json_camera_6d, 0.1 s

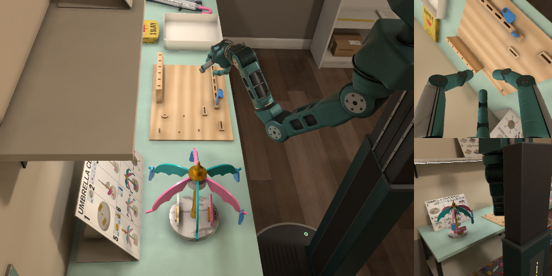R 9 -273 1551, -48 26 84, 7 96 -26, 42, tips 0 -29 153, 25 15 153, -25 15 153. Base. Camera 1183, 7 -69 -72
{"arm": {"position": [0.009, -0.273, 1.551], "rotation": [0.875, 0.068, 0.479, 0.066, 0.964, -0.258], "gripper": 0.042, "thumb": [0.000, -0.029, 0.153], "index": [0.025, 0.015, 0.153], "middle": [-0.025, 0.015, 0.153]}, "base": [0.000, 0.000, 0.000]}

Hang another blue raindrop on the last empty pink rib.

{"arm": {"position": [0.036, -0.260, 1.612], "rotation": [0.923, 0.100, 0.371, 0.044, 0.931, -0.361], "gripper": 0.042, "thumb": [0.000, -0.029, 0.152], "index": [0.025, 0.015, 0.153], "middle": [-0.025, 0.015, 0.153]}, "base": [0.000, 0.000, 0.000]}
